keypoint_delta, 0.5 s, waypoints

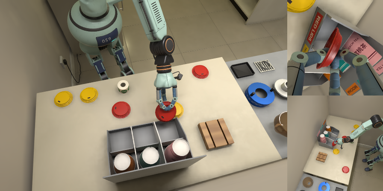R 103 690 324, 11 68 -72, 13 -73 -67, 3, tips 0 -16 146, 5 2 146, -7 2 146. Base. Camera 823, 0 88 48, 100 0 0

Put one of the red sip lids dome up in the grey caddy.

R500498478502497498501504504t500509496i487493491m512494492 B501500500
